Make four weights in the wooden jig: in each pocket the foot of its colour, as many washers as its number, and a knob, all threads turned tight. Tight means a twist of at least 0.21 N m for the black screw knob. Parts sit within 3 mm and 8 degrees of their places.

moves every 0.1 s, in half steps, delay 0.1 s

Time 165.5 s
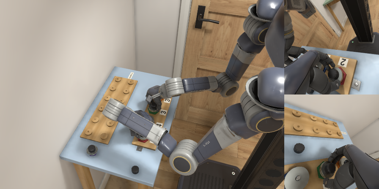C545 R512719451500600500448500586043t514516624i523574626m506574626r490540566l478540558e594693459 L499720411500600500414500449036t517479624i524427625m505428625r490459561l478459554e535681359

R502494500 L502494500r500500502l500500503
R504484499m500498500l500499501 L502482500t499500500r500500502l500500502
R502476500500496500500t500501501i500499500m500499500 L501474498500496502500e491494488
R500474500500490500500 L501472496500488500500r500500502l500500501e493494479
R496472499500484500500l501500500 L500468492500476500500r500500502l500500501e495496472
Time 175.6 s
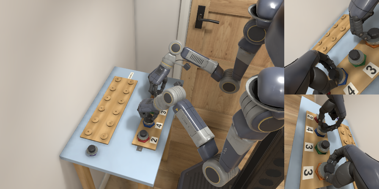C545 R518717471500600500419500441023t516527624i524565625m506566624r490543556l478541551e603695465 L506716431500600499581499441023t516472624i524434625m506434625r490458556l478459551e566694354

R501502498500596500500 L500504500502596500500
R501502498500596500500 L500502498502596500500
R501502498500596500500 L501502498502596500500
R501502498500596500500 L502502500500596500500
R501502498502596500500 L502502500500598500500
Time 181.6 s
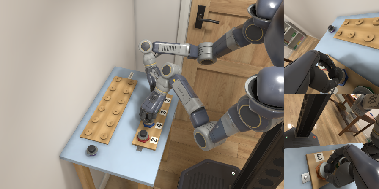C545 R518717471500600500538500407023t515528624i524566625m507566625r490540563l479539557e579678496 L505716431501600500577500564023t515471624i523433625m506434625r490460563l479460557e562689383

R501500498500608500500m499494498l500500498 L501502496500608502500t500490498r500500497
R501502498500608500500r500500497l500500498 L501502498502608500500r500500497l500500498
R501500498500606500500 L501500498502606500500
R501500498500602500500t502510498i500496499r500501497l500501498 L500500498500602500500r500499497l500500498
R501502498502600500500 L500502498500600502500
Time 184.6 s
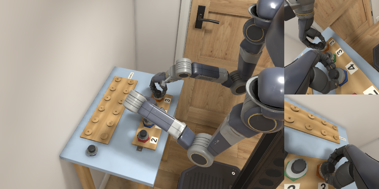C545 R518717470501600500420501560031t514524624i524570625m506570626r490542557l478541552e612695462 L505716431500600500468500405030t514476624i524430625m507430625r490458556l478458551e555690370

R502500501500406502500r500499503l501499502 L502500500500406500500l500501503
R502498501500404502500r500498503l501499503 L502500500500406500500l501502503
R502498501500404500500r500498503 L504500501500406500500r500500502l501501503
R500500500500404500500r500500502l500499502 L502500501500404500500r500500502
R500500500500402500500r500500502l500500502 L502500501500404500500
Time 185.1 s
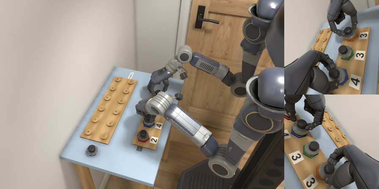C545 R518717471500600500403500475032t514523624i524570625m506570626r490539562l479539557e611695462 L506716430500600500554499416032t515477624i524430625m507429625r490460564l479461557e572695363

R502500500498402500500r500500502l500500502 L502498501500404500500l500500501
R502498500498400500500r500500502 L500498500500400500500
R502498500500398500500l500500501 L500500498500396500500
R502498500500396500500r500501501l500500501e425454582 L500500498498394500500
R501498498500394500500r500501501 L500498500498394500500
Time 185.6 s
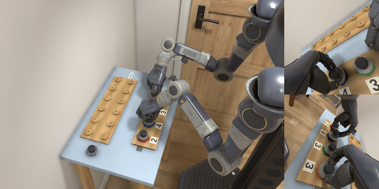C545 R518717471500600500463500407032t514523624i524570625m506570626r490539564l479539559e595689484 L506716431501600501600499493032t515477624i524430625m507429625r490460566l479461559e571694366

R501498498500394500500r500501501 L502496500500392500500
R501498496500394500500e415430551 L501498498500392500500
R501498498500420500500e435434546 L501498498498418499500
R502498501500464500500 L503498497498460499500
hold
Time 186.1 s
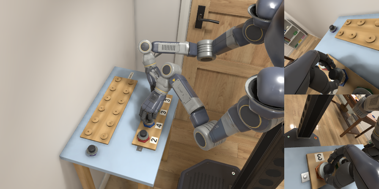C545 R518717471500600500554500416032t514523624i524570625m506570626r490540566l479539560e575673499 L505716431500600500564500577032t515477624i524430625m507429625r490460566l479461559e561687387

R503498495500500500500
L501498498
hold
R500500500
hold
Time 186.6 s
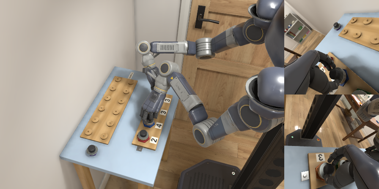C545 R518716471500600500557500418032t514523624i524570625m506570626r490540566l479539560e574672500 L506715431500600499560501580032t515477624i524430625m507429625r490460566l479461559e560687388

L501500498
R501500498
L500500498
hold
hold
Rt501505500i500496500m501495500 Lt500495500i499504500m500504500
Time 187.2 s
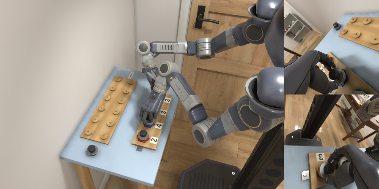C545 R518717471500600500557500418032t514523624i524570625m506570626r490540566l479539560e574672500 L505716431500600499561501580032t515477624i524430625m507429625r490460566l479461559e560687388

R502498500i500495500m501494500e497492507 Li499505500m500505500
Rt500505500e498490509 L504500499t500495500i500505500m500505500
Rt500501500i499500500m500499499 Lt500499500i500501500m500501500
Rt501506498i499498499m499497498r500500499l500500499 Lt501495499i500502499m500502499r500500499l500499500
Rt501510497i499496498m499495497r500500497l501500497 Lt501491497i499504498m500504498r500500497l500499498
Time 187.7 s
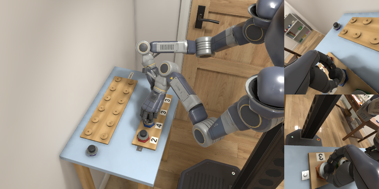C545 R518717471500600500557500418025t515526625i524567626m507567626r490540566l479539560e574671501 L506716431500600499561501580025t515474625i524434626m507433626r490460566l479461559e560686388

R501500498500506500500 L501500498502508500500t501490497l501500497
R503500497500544500500i500495499r500500497e535516508 L501500498502546500500t501490498i499505499m499505499r500500497l501499497
R503500497500586500500r500500497l501501497 L501500498500586500500r500500497l501499498
R503500497500606500500m500495499 L501500496500604500500t500491498r500500497l500500498
R501500498500608500500r499500497 L501502496500608500500r500500497l500500498
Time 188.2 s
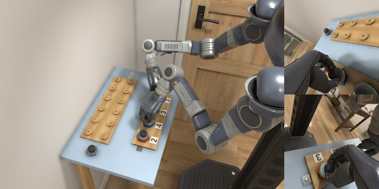C545 R518717471500600500526500404023t515528624i524566625m506566625r491540562l479539556e582676501 L506716431501600500584500555023t516472624i523434625m506434625r490460562l479460556e563690380

R500500498500608500500r499500497l500500498 L501502496500608500500
R500502498502606500500 L500502498502606500500t498491498r500499497l500499498
R500502498502602500500r500501498l500500498 L499502496502604500500
R501500498500600500500 L499502496502600501500
R501500498500598500500 L499502496500598502500r499499498l500499498
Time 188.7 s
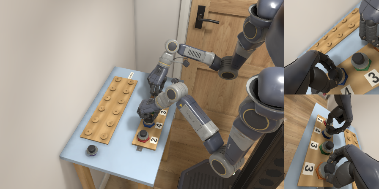C545 R518717471500600500432500427023t515528624i524565625m506566625r490540558l479540553e604691482 L506716431501600499591499458023t516472624i523434625m506434625r490459558l479460553e573695363

R500502498500598500500i499497499r500501499l500501499 L499502496500598500500
R500502498502596500500 L500502498500598498500
R501502498502594500500 L500500498502596500500t498491498m501504498r500498499
R501502498502592500500r499501499l500501499 L498500499502594500500
R501502498501588498500 L498500499500590498500e430482535
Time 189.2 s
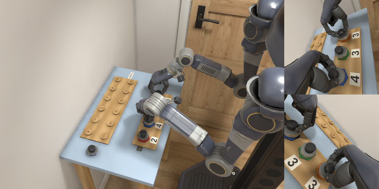C545 R518717471500600500401500510023t514528624i524565625m506565625r490542557l478541552e615695457 L506716431499600500521500402023t516472624i523434625m506434625r490458556l478458551e567694365

R500502498500586498500 L500500498500588498500
R500502500500588500500 L500500500500590498500
R502502500502590500500 L500500500498590499500
R500502500501584498500 L500500498498582499500
R500500500501566498500 L500500498500566498500
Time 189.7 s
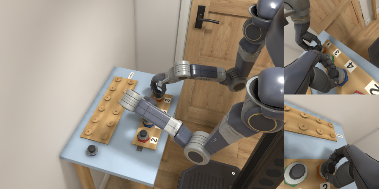C545 R518717471499600500441500581023t514528624i524565625m506566625r490542556l478542551e605694471 L505716431499600500441500419022t516472624i524435625m507434625r490457556l478458551e548687373

R500500500500554498500 L501498498500554498500
R502500500500550498500 L501498498498550500500
R500498500500546498500e454490486 L500498500498546500500
R500500500500528498500 L500498500500528498500
R502500500500510500500t503508499m500496499r500501500 L501498498500510500500
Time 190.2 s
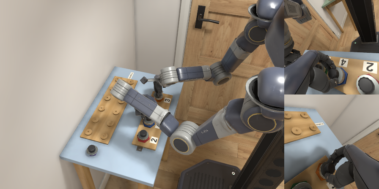C545 R518717471500600500491500600023t514528624i524565625m506566625r490542556l478542551e589690474 L505716431500600500408500460022t515471624i524434625m507434625r490457556l478458551e537679378

Rt503507499i499498500
Rt503506499m500497499
Rl500500501
Rr500500501
L502498500
hold
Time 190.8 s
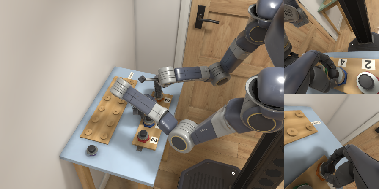C545 R518717471500600500495500600023t515527624i523566625m506565625r490543557l478542552e588690474 L505716431500600500407500464022t515471624i524434625m507434625r490457556l478458551e536679378

hold
R500498498500492500500t500504500i500499500m500499500 L502496500500494500500t499495499i500503500m500503500
R501496498500478500500t500501500i500499500m500499500 L502494500500480500500t500499500i500501500m500501500
R502498500500446500500t500499500i500501500m500501500 L502496500500444500500t500501500i500499500m500499500
R504498499500412500500t500497500i500503500m500503500 L504496499500412500500t501502500i500497500m500498500
R506498499500400500500 L503496497500402500500t501503500i500496500m500497500
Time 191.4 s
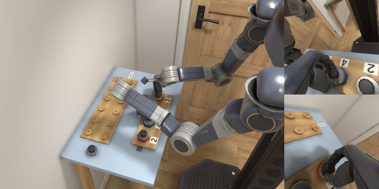C545 R518717471500600499475501597025t515526625i523566625m506566626r490543557l478542552e593692473 L505716431500600500416500446025t514473625i524434626m507433625r490457556l478458551e540682376

R503498497500402500500 L503498497500402500500
R501498498500406502500m500502500r500500501l500500501 L502500500500404500500t500502500m500499500r500501502l500501501
R500500502500406502500 L500502500500408500500r500502504l500501503
R500500502500406502500r500499501 L502500500500408500500r500501503l500501503
R500500502500406502500i500501500r500500502l501498503 L502500500500406500500r500501506l501501505
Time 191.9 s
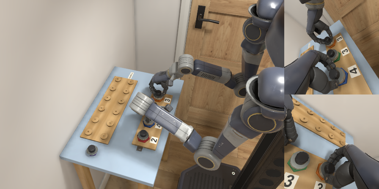C545 R518717471501600500408501538031t515524625i523569625m506570625r490543558l478542552e615695459 L505716431500600500492500400031t515476625i524430626m507430625r490458557l478459552e560692368

R502498501500404502500t500499500r500497504l500499503 L504500501500404500500r500501505
R502500501500402500500r500498504l501497504 L504500501500404500500r500500504l500500503
R502500500500402500500r500499502l501499503 L502500501500404500500r500500502l500500502
R502500500498404500500r500500502l501499503 L502500500500404500500r500500502l500500502
R502498500498404500500r500500502 L502500500498404500500
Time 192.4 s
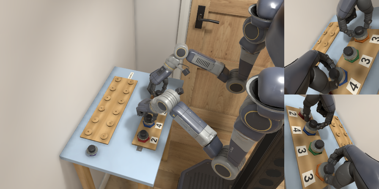C545 R518717471500600501413501451032t515523625i523570625m506570625r490540562l478539557e608694469 L506716431500600500574500432031t515476625i524430626m507430625r490459564l478460557e574695362

R502498500500400500500 L500500500498400500500
R502498500500396500500r500500502l500500501 L500498500500396500500r500501501
R502498500500394498500r500500502 L500498500500392500500l501501501
R501498498500394500500e414442563 L502498500498392500500r500500501
R501496496500394500500e416434553 L501496498498392500500
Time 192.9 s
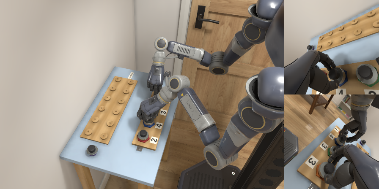C545 R518717471500600500491500400032t515523625i523570625m506570625r490540565l478539559e589685491 L506716431500600501598500522031t515476625i524430626m507430625r490460566l478461559e567693372

R501496498500400500500e419424550 L501496498500398498500
R502496500498436500500 L504496499500434498500e484474561
R502498500500478500500e480478511
R503500497500496500500 L503498497500496500500
hold
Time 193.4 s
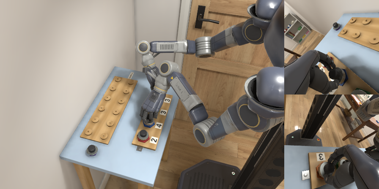C545 R518717471500600500557500418032t515523625i523570625m506570625r490540566l478539559e574671501 L506715431500600500561500579031t515476625i524430626m507430625r490460566l479461560e561687389

hold
hold
hold
R501498496 L501500498
L499500496
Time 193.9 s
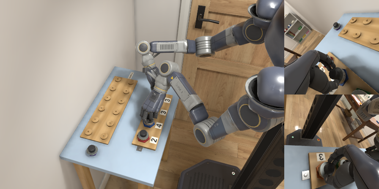C545 R518717471500600500557500418032t515523625i523570625m506570625r490540566l478539559e574671501 L506715431500600500561500580031t515476625i524430626m507430625r490460566l479461560e561687389

hold
hold
hold
Rt500506500i500495500m500495500 Lt500494500i500506500m500505500
Re499494506
Ri500495500m500495500 L503500497t500494500i500506500m500506500
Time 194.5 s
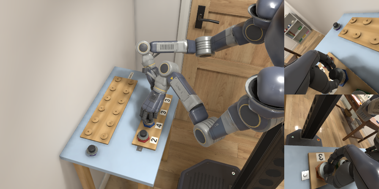C545 R518717471500600500557500418028t515525625i523568626m506568626r490540566l478539559e574671501 L505716431500600500561500580027t515474625i524433626m507432626r490460566l479461560e561687389

Rt500502499i500499499m500499499l501500500 Lt501497499i499501499m500501499r500500499
Rt501507498i500497499m500498499r500500499l501500499 Lt501492498i499503499m499503499r500500498l500499498
Rt501511497i499496498m500496498r500500497l501501497 Lt501489497i499504499m499504498r500500497l500500497
R504500499500522500500t501510498e516504508 L501500498500520500500i499505499r500500497l501500497
R503500497500564500500i499495499m500495498r500500497 L501502498500564500500t500489497i499506498m500506498r500500497l501500497
R503502497500594500500r500500497l501500498e581548495 L501502498500596500500r500500497
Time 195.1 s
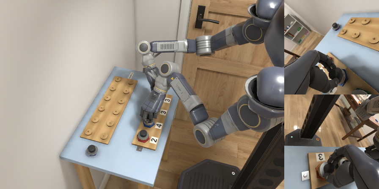C545 R518717471500600500551500414024t515528624i523567625m506566625r490540563l479540557e575671503 L506716431500600500565500576023t515472624i524434626m506434625r490460564l479461557e562687387

R503502497500606500500t502509498l500500498 L501504496500608500500r500500497l500500498
R501502498502608500500m500496499r500500497l500500498 L501504496500610500500r500500497l500500498
R499504496502608500500r500501497l500500498 L501504498502608500500
R500504498500606500500 L499504496502606500500m500504499r500499497l500499498
R501502498500602500500t503510498r500501497l500501498 L501504496500604500500
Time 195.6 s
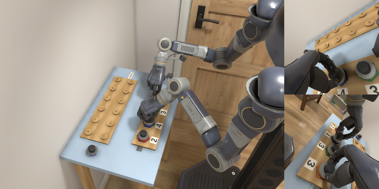C545 R518717471500600500458500409023t514528624i523566625m506566625r490540560l479540554e599686493 L506716431501600500599499489023t515472624i523434625m506434625r491460560l479461554e571694366

R501502496502600500500 L501504496500600502500
R501502496502598500500 L499502496502598500500t499490498m500505498r499499498l500499499
R501502498502598500500r500501499l500501499 L500502498502598500500
R501502498502596500500 L500502498502598500500
R501502496502594500500 L500502498502596500500r500498499l500499499
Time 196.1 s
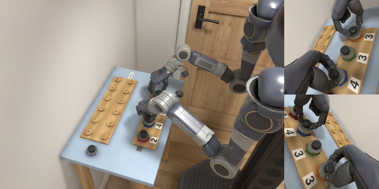C545 R518717471500600499402500482023t514528624i523566625m506566625r490541557l478541552e613695464 L506716431500600499549499413023t515472624i524434625m506434625r490459557l479459552e572694363

R501502496502590500500 L498502499500592500500
R501504496502584500500 L500502498500588500500
R501504496501582498500 L500502498500586500500
R501504498501584498500 L500502498500586498500
R500504498502586500500 L500502500500586498500
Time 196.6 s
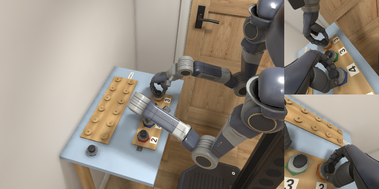C545 R518717471500600499421501561023t514528624i523566625m506566625r490542556l478542551e612695465 L505716431499600500466499406023t515472624i524434625m506434625r490457556l478458551e554690370

R500502498502574500500 L500500498501574498500
R500498498502552500500 L500500498502552500500
R501498498501540498500t504509498r499501499 L500500498500540500500
R501500498501536498500 L500500500500536500500
R501500498500534498500 L500500500500536500500
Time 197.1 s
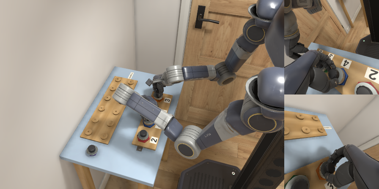C545 R518717471499600500470500595023t515528624i523566625m506566625r490542556l478542551e594691477 L505716431500600500419500442023t515472624i524434625m506434625r490457556l478458551e541683376

R500498498500534500500e467494483 L502500500500536500500
R500498498500526500500e480502470 L500500500500526500500
R501500498500512500500 L500500498500512500500
hold
hold
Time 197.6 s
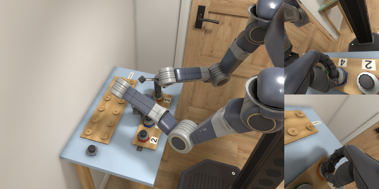C545 R518717471500600500495500600023t515528624i523566625m506566625r489543556l478542551e588691473 L505716431500600500406500465023t515472624i524434625m506434625r490457556l478458551e536679378

hold
R500498500500492500500t501504499i500497499m500498499 L502498500500492500500t500495499i500503500m500503500
R500496500500478500500t500499500i500500501m500499500 L502498500500478500500t500501500i500501500m500501500
R502496500500446500500t500498500i500502500m500502500 L502498500500446500500t500502500i500499500m500499500
R504498499500412500500t500498500i500503500m500503500 L502500500500414500500t500503500i500497500m500497500
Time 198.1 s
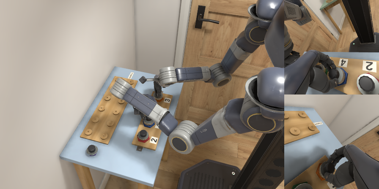C545 R518717471500600500488500599024t516527624i524567625m506566625r489543556l478542551e590691473 L505716431500600500409500458024t514473624i524434625m506433626r490457556l478458551e537680378

R506498499500400500500t500498500i500503499m500504500 L503498497500400500500t501503500i500496500
R503498497500402500500i500502500 L503498497500402500500m500498500
R501498498500406502500t499498500r500499502l500500501 L501500498500406500500i500499500r500502504l501502502
R500500500500408502500r500498502l501499502 L500500500500408500500r500501503l501503503
R500500502500406502500 L502500500500408500500m500499500r500502507l501502506
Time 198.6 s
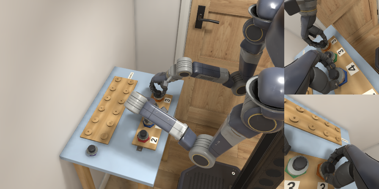C545 R518717470501600499416501554031t516525624i524570625m506570625r489543556l478542551e613695461 L505716430500600500475500403031t515476625i524430625m506430626r490457556l478458551e556691370

R500500502500404502500r500500502l501499502 L502500500500406500500l500501505
R502500501500404502500r500500504l500499504 L502500501500404500500r500500504
R502500501500404500500 L504500501500404500500r500500502l500500502
R502498500500402500500r500500502l500500503 L504500499500404500500r500500502l500500502
R502498500500402500500r500500502 L502500500498404500500
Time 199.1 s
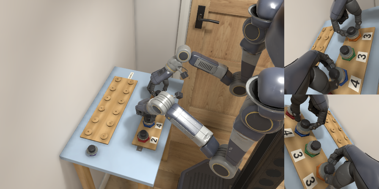C545 R518717471500600500405501468032t515524624i524570625m506570625r490541561l478540556e610695464 L505716430501600500560500420032t515476625i524430625m506429626r490459564l478461558e573695362

R502500500498402500500r500500502l501500502 L500500502498402500500
R502500500498400500500e436466593 L500498502500400500500r500501501
R502498500500396500500r500500502 L500498500500396500500
R502498500500394500500r500500502l500500501 L501498498498392500500
R501498498500394500500l500499501 L502498500498392500500
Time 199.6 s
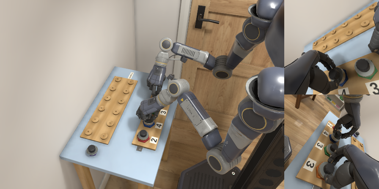C545 R518717471500600500471500404032t515524624i524570625m506570625r490541564l479540558e594688487 L506716431501600500600499501032t515477625i524430625m506429626r490460566l478461559e570694368

R501498498500394500500e415438549 L502498500500394500500e466470590
R501496496500400500500r500499501e420426552 L501498498500398500500
R502496500500436500500 L503498497498434499500
Re480476513 L503498497498476499500
L503498497500496500500
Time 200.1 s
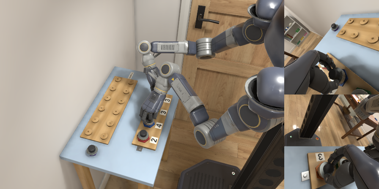C545 R518717471500600500556500417032t515524624i524570625m506570625r490540566l478539559e574672500 L505716431500600500562500578032t515477625i524430625m506429626r490460566l478461559e561687388

R503500497500500500500
hold
hold
Rt500503500i500496500m500497500 Lt500496500i500504500m500504500
Rt500505500i500495500m500495500 Lt500494500i500505500m500506500
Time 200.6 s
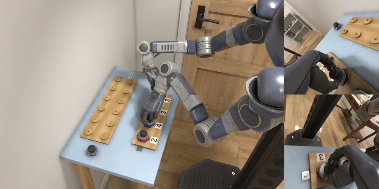C545 R518717471500600500557500418032t515524624i524570625m506570625r490540566l478539559e574671501 L506716431500600499561501580032t515477625i524430625m506429626r490460566l478461559e561687388

Ri500495500e497494505 L500500498i500505500
Rt500505500i500496500m500495500 Lt500499500i500501500m500501500
Rt500504499i500498499m500499499 Lt501494498i499502499m500502498r500500499l501500499
Rt501508498i499497499m500498499r500501498l501501498 Lt501490497i499504499m500504498r500500497l501500497
R500500498500506500500t501511497i499496498m500497498r500500497 L501500498500506500500
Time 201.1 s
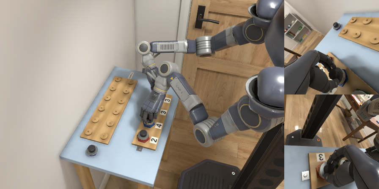C545 R518717471500600500557500418025t515526625i524566626m506566626r490540566l478539559e574671501 L506716431500600500561500580025t515474625i524434626m506433626r490460566l478461559e561687388

R501500498500542500500t501510498l501501497e531514509 L501500498502542500500t501490498i499505499m500505499r500500497
R501502498502584500500i499494499m500495499r500500497 L500502498502582500500r500500497l501499498
R503502497502604500500t501509498r500500497l501500498 L501502496500602500500l501499498
R501502498500606502500l500500498 L501502496500608500500r500500497l500499498
R499504496500608502500m500495498r500500497l500500498 L501504496500610500500
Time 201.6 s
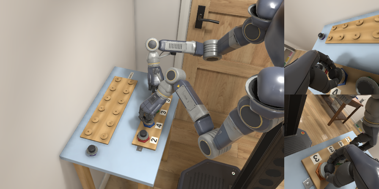C545 R518717471501600500508500400023t514528624i523566625m506567625r490540562l479540556e587678501 L506716431501600500592500539023t515472624i523434625m506434625r490460561l479460555e566692376

R499504496500608500500 L501502498500608500500r500499497l500500498
R500502498500604500500r500501497l500501498 L501502498502604500500
R500502498500600500500 L499502496502600501500t499490498l500499498
R501502498500600500500 L500502498502598501500r499499498
R501502498502598500500i500496499r500501498l500501498 L500502498502598500500
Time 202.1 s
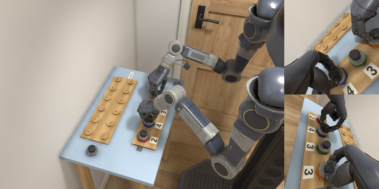C545 R518717471500600499421500439023t515527624i523565625m507566625r490541558l478541553e607693478 L506716431500600499583499444023t516472624i523434625m506434625r491459558l479460553e574695362

R501502498502596500500 L500502498502598500500
R501502498502596500500 L500502498500598500500i500505499r500498499l500499499
R501502498502594500500t503511498r500501499 L500500498500594500500
R501502498502588500500 L500500500500588498500
R501502498501584498500 L500500500500586498500t498491497
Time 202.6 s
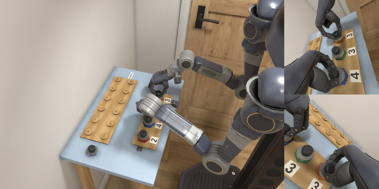C545 R518717471500600499403500526023t514527624i524565625m507566625r490542556l478542551e615695457 L505717431499600500506500400023t516472624i524434626m507434625r490457556l478458551e564693367

R501504498501584498500 L502500500500586498500
R501504498502588500500 L502500500500588498500
R502502500502584500500 L500500498500584500500
R500500500502566500500 L500500498500566500500
R501500498501550498500 L501500498500550500500
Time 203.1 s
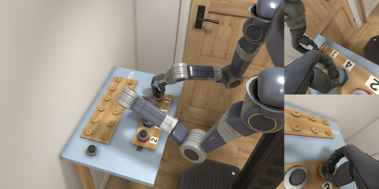C545 R518718471499600499452500588023t515528625i524565625m507566625r490542556l478542551e601693474 L505717431500600500432500427023t515472624i524435625m507434625r490457556l478458551e545685374

R501500498501542498500 L502500500500542500500
R501498498500540498500 L502500500500540500500
R501498498500538500500e467494481 L502498500500538500500
R501500498500524500500 L501498498500524500500
hold
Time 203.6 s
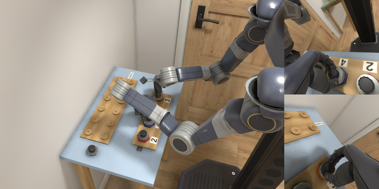C545 R518718471500600500492500600023t515528625i524565626m507566625r490542556l478542551e588690475 L505717431500600500408500462023t515472624i524434626m507434625r490457556l478458551e537679378

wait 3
L502500500
hold
L504498499
hold
hold
R502498500500494500500t501507498i499496499m500496499 L502498500498492500500t500493499i499503499m500503499
